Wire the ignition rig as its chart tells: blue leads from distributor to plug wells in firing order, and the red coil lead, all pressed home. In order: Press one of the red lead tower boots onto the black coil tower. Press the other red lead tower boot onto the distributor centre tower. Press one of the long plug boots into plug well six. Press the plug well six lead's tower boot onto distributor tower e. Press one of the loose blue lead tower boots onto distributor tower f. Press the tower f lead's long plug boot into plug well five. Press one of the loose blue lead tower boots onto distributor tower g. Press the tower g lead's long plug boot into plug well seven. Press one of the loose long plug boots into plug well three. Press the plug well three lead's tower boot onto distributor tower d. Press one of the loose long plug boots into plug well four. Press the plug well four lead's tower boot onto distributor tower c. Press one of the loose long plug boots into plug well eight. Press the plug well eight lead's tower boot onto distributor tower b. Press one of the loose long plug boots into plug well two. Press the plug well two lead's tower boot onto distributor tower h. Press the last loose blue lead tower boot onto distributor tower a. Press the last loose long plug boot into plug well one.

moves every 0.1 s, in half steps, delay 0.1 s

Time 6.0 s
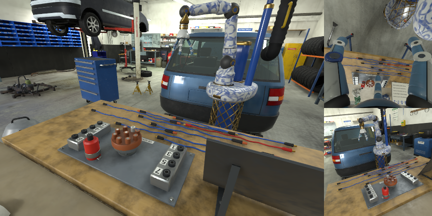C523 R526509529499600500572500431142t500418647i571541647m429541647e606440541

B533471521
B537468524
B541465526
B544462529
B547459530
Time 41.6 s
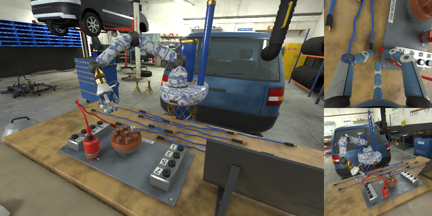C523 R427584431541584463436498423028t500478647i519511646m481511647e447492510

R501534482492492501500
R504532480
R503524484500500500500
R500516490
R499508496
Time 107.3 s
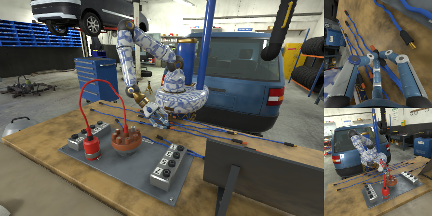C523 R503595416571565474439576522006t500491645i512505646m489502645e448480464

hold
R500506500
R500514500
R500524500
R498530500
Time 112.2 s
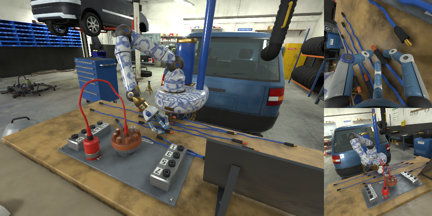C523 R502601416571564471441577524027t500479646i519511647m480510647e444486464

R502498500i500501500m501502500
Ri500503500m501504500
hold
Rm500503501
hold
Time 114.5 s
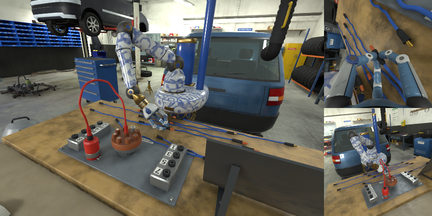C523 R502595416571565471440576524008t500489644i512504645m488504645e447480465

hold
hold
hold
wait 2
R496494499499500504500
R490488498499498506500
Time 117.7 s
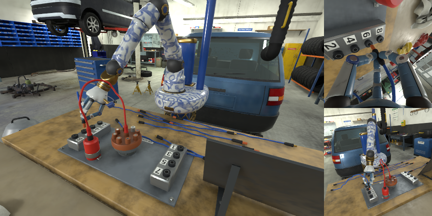C523 R411573391448579469431439460009t500489645i512504645m488504645e489461437

R498502500
hold
hold
Rt500509495i483494491
hold
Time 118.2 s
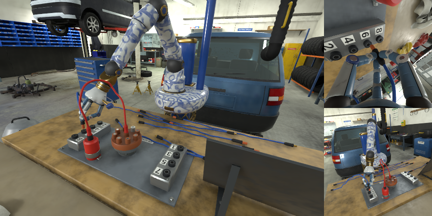C523 R411574390448579469431439460010t500489645i513504645m487504645e488461437

hold
R500502502504500499500m520495490
R500506502507500497500
R498510502509500497500
R498508502509500497500m521495488
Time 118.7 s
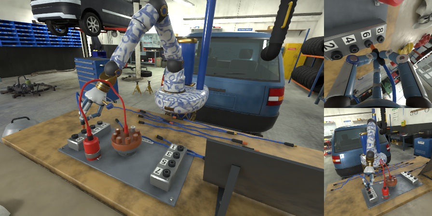C523 R410575391449581472430441459010t500489645i513504645m486504646e488462436

R500506502
Ri482494490
Rt500508496m521495489
hold
hold
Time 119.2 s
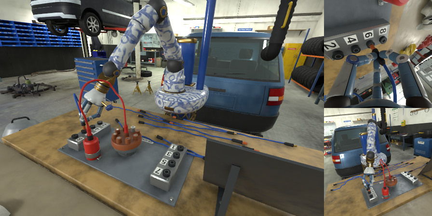C523 R410576391449582474430443457010t500489644i513504645m487504646e488463435

Ri482495490
Rt500507496
Rm521496488
hold
hold
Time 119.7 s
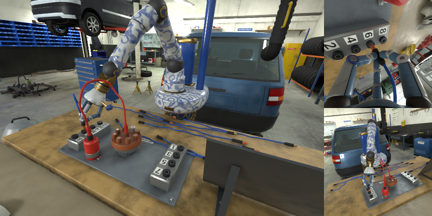C523 R410576391449582474430443457010t500490644i513505645m487505646e488463435

hold
R498502500
R496504501m521496488
R494506501t500506497
R494508501i481495490m522496488
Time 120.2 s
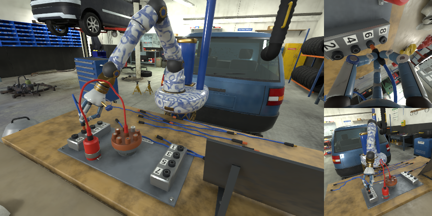C523 R410576391449582474430443457010t500490644i513505645m487505646e487463435

R496510501
R500510502502500502500
R502510500
R502512500500500502500i481495490
R500512500500500502500t500505497
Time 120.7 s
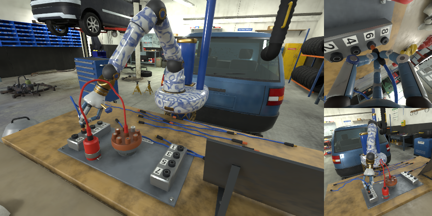C523 R409579391449582474431443456010t500490644i513505645m487505646e487465433

R502514500m522496488
R502516500502500502500t500504498
R500518500
R498500500500500500500t500503499
Rt500502499
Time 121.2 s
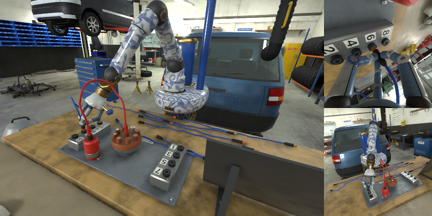C523 R410581391447581474432441456009t500492643i513507645m487507646e488466431

Ri479494489
R500494500500500500500i479496489m522496487
hold
Ri480496490
R500498500
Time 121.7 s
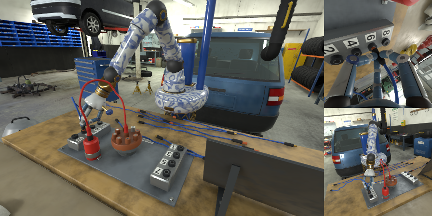C523 R409580391448581474431442456010t500490644i514505645m487505646e488466432

hold
hold
Rt500503499m523497488
R500500500
hold
hold
Ri479496489m523497487
hold
Ri479497489
Rt500502499
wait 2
Rt500501500i489497495m512496494
Rt500501500i499500500m501500500
Rt500499500i501501500m499501500
Rt500498500i501501500
Rm500501500
Ri500501500m500501500
R498498500t500499500
R496492499m500501499
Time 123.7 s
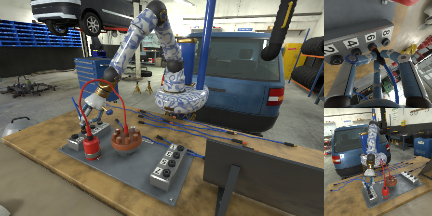C523 R409580391447581474431442456015t500488644i516506646m484506647e488466432

R494486499
R494486497i500501499
R494488497
Rt500503498
Rt500505497
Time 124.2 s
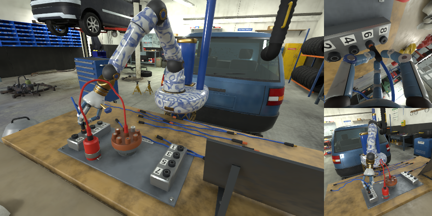C523 R408578391448581474431442456018t500483646i516507645m485506646e488465433

Rt500506497
Rt500499500i501503501m500502500
Rt500503499i495499499m506499498
hold
Ri495498498
Rt500505498m505498498
Rt500506498i495497498m506497498
Rt500507497i494497497m507496497
Rt500508497i492496496m508495496
hold
Rt500509496i491495495m510494494
Rt500510496i490494495m511494494
Rt500511495i489493494m512493493
R500502500i488493493
R500508502496500501500t500512494i487492492m513492492
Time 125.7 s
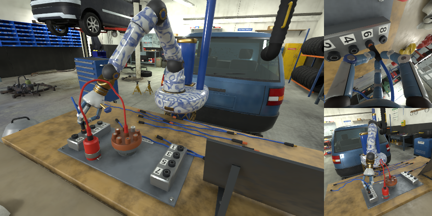C523 R408578391448581474431442456014t500484646i513507645m488507645e488465433

R500516502494500501500t500513494i486492492m514491491
R500520502t500513494i485491491m515490490
R500526500498500500500i484489490m516488489
R498530500t500512494i483487489m518487488
R498530500t500512493i482488488m518488488
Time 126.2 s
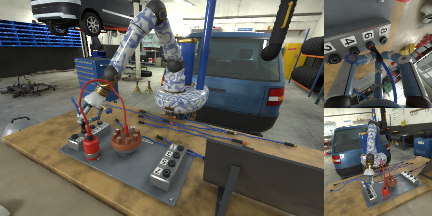C523 R409580391447580471432439459013t500487644i513510645m488509645e486466433

R496526499t500512493i481487487m519487487
Rt500513493i480486486m520486486
hold
Rt500514493i478485486m522485485
Rt500515492i477484485m523485484
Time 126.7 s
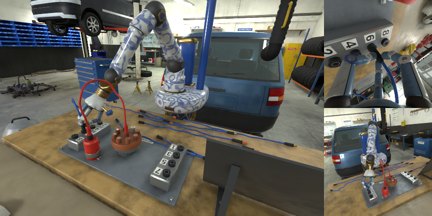C523 R409581391447580471432440459013t500488643i513510644m489509645e486467432

R496514499t500509496i487491493m513491492
R496510499t500501500i498499500m501499500
R498508500t500499500i501500500m499500500
R498504500t500498500i501500500m499500500
R498496500
R498494500
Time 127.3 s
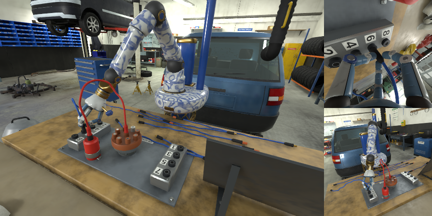C523 R409581391447580472432440458017t500486643i515511645m486510645e486466432

R500494500t500499500
R500496500
R502496502i499500499
R507496505
R517492509
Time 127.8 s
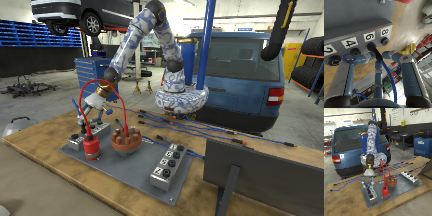C523 R409580391447580471432440458018t500485643i515512645m487510645e487465433

R528486515
R530480526502498500500m499501500
R525476541508496499500t500497502i502499501m497501501
R508478558517490497500t500495503i503500502m496501501
R489484571525486494500t500495502m496501501
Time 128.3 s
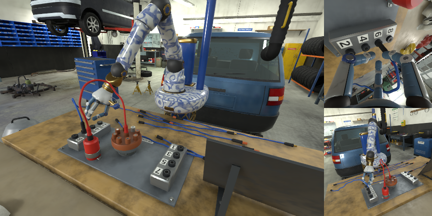C523 R415575400449582474433443452021t500482645i516511645m484510646e491458439

R466490585534480492500t500496502i502500501
R446498598541474489500m498500501
R430504605543470487500i501500500
R426508609543470485500
R426508609542468483500
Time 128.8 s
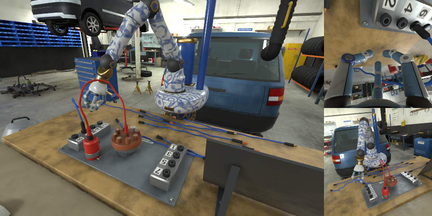C523 R402576427461592494444472422027t500478647i518511646m481511647e475457455

R426510609540468481500
R424510608540468479500
R424510606539468477500
R426510607537468474500
R426512609537466474500
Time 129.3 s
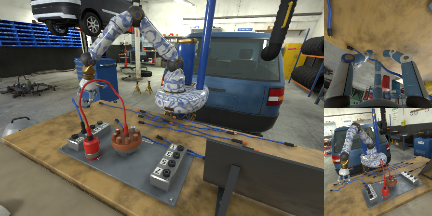C523 R383578457480596519469512406027t500478647i518511646m481511647e456468467

R428514605535466474500
R432516597531470473500
R440522587527474476500
R451530570522478480500
R464536551517484485500
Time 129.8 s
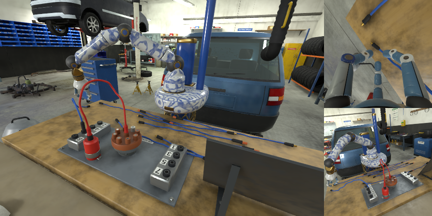C523 R367584482495592540501540408027t500478647i518511646m481511647e441488472

R476538530510490492500
R487534514505494497500
R495524503
R500516500502500502500
hold
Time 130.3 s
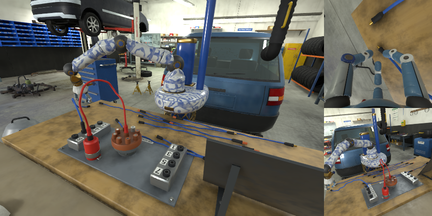C523 R364592487497590544508544411027t500478647i518511646m481511647e437498473

hold
hold
R500502498
R500504498498498500500
R500506500496498499500
R500508500496498499500
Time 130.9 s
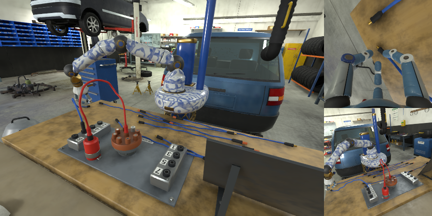C523 R364592486496590543508544410027t500478647i518511646m481511647e437498473

R502510500496498499500
R502510500496498499500
R500510500494498499500
R500510500494498501500
R500510500494498501500
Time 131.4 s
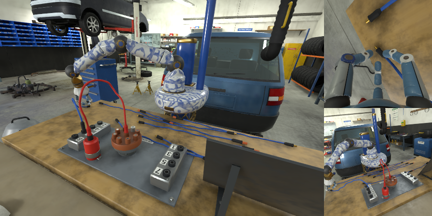C523 R364595486496592539510540409027t500478647i518511646m481511647e437498475

R502510500
R502510500496500499500
R500510500496498499500
R500510500496498499500
R500510500
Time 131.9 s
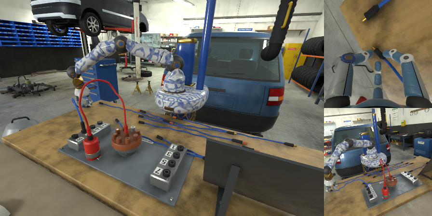C523 R364598486496593536511536407027t500478647i518511646m481511647e436498476

R500510500
R500510500
R500510500
R500510500
R500510500
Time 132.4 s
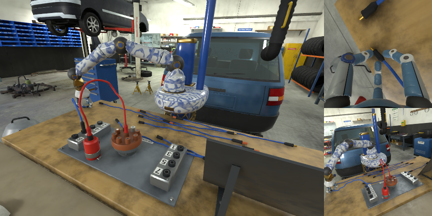C523 R364601486496593535511536407027t500478647i518511646m481511647e436500476

R500512502
R502510502
R500498500
R500498500i501500501
hold
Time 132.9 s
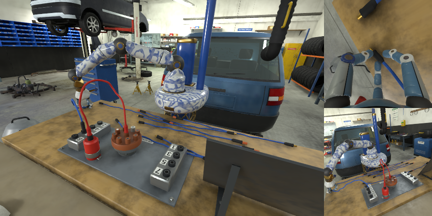C523 R364602486496593535511536407027t500478647i518511646m481510647e436501476

hold
hold
hold
R500508500i496498500m503498500
R500514500i491495500m508496500
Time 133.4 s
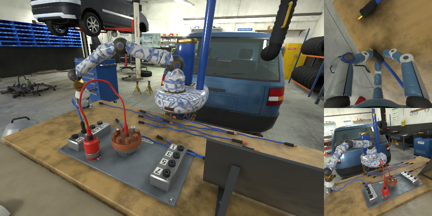C523 R364602486496593535511536407026t500478647i518510647m482510647e436501476

R500514500t500503499i497499499m502499499
Rt500507498i495498497m505498497
Ri497500497m503499497
Ri497499498
Ri497498498
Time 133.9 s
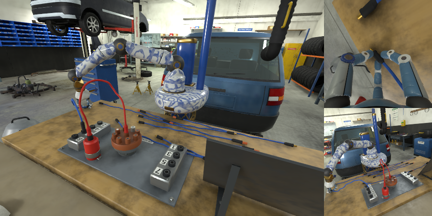C523 R364602487495593536511536408019t500479646i514508645m487508645e435502476

hold
hold
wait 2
R500494500
R502476500
R502464500
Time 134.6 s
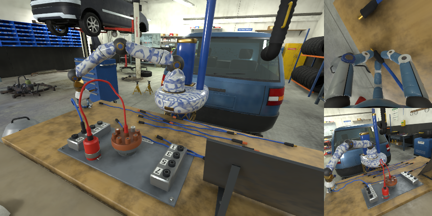C523 R364600487496593536511536407017t500482646i514507645m486507645e436500476

R502460500t500504499i494497498m506497498
R500474500t500504498i493496497m507497497
Rt500505498i492496497m509496497
Rt500506498i491496496m509496496
Rt500506498i489496495m510496495
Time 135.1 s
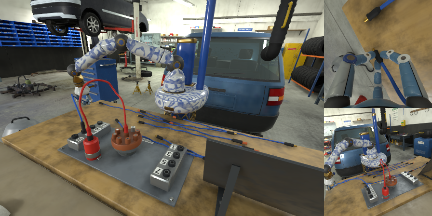C523 R364595487496593535511536407013t500485645i514506645m488506645e437496477

Rt500506497i488495494m512496494
Rt500507497i487495493m513495493
R500498500t500507496i486495492m514495492
R502494498500502500500t500508496i484494492m515494491
R509490496500504502500m516494491
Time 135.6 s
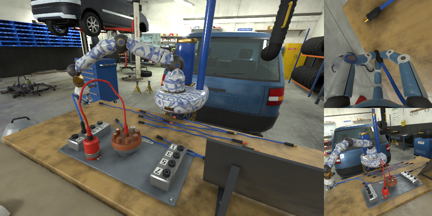C523 R364595487496593535511536407012t500486645i513506645m488506644e437496477

R524486490499506504500
R540480483499510506500i483495491
R555474475498518510500
R570472470498522512500m516495491
R584472462498524514500
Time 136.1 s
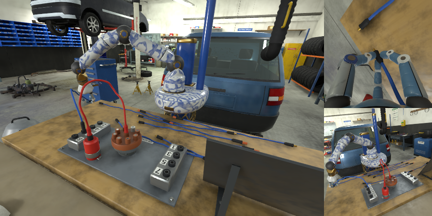C523 R376589481493593535497535406012t500486645i513507645m488507644e445481473

R591472459498526514500i483495491
R591474459498528514500
R591474459496530513500
R591474459496528513500i483496491m517496491
R593474460496528513500
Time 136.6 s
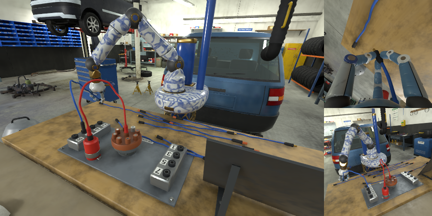C523 R400582470488593534469529409012t500486645i513507645m489507644e461464464

R593474460496528513500i482496491
R591474459496528513500
R591474459496528513500t500506497
R591474457496528513500i483496491
R591472459496528513500
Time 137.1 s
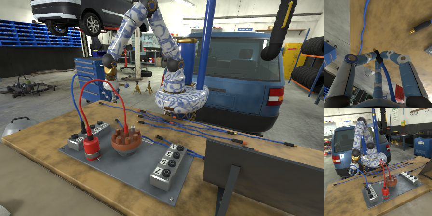C523 R424575459483593533444519420012t500487644i513507645m489507645e481453459

R591472459494528513500i482496491
R591474459494528513500
R591474457493528515500
R591474457493528515500m517496490
R591474459494528513500
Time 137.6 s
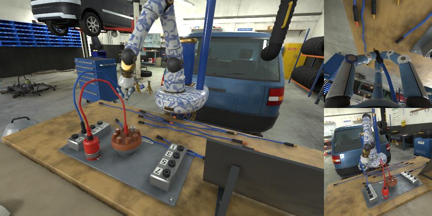C523 R448568448478592532423504436012t500487644i513508645m488507645e499445461

R591474459494528513500t500505498m518496490
R591472457494528513500
R591472457492526513500
R591474457492526513500i482496491
R589474457491528515500
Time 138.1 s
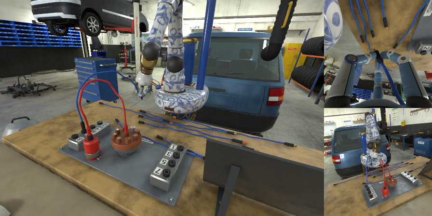C523 R472561437474591531410490457012t500487645i513508645m488508644e510442467

R585474456491528515500
R570478450492528513500t500504498m518496490
R549482440490528512500
R523486427490526512500
R502492421490526512500
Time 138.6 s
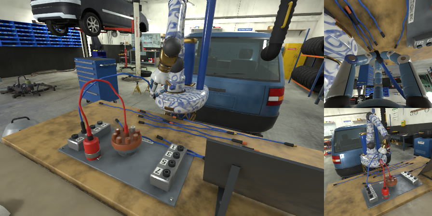C523 R488556422470590531405475482012t500487645i513508645m489508644e514443462

R481496413489526514500i481497491
R468498409489526514500
R460500407487526514500i481496490
R458500407487526514500
R458500407487524516500
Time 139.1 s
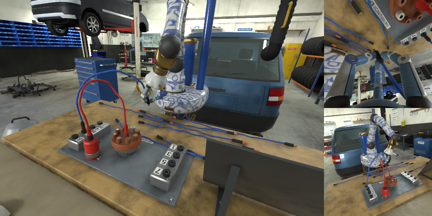C523 R479555398467589531408462509012t500487645i513508645m489508644e512451444

R458500405487524516500i480496489e487542437
R458500405487524516500
R458500407485524514500t500503498
R459502409485524514500i481496490m518497491
R460504416487522514500
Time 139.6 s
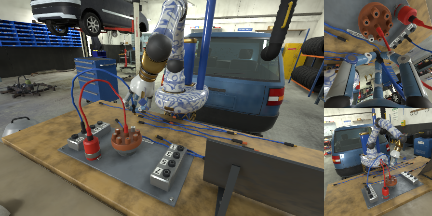C523 R468555374462588530418453534012t500487644i512509645m488508644e509465427

R462512430490518512500m518496490
R465520447490514510500t500503499
R470530466493510507500
R477538484495506505500
R482538497i480495489
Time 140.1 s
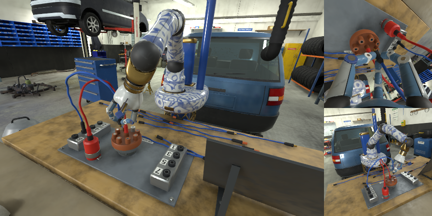C523 R459562361460587530427450547012t500486645i512509645m489508644e506478416

R487534506
R491524506
R493514503
R498506502
hold
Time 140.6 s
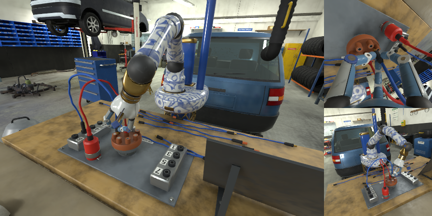C523 R457568362459586529428450547012t500486645i512509645m488508644e505480415

R500500500
hold
hold
hold
hold
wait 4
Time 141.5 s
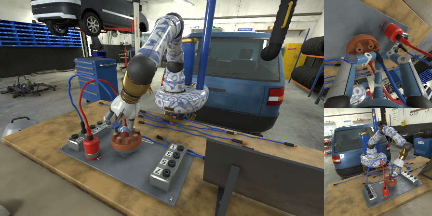C523 R457568362459587529428450547012t500486645i512509645m488507644e505480415

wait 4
Rm518497491
hold
hold
R500506502498500500500
R502512502496500497500
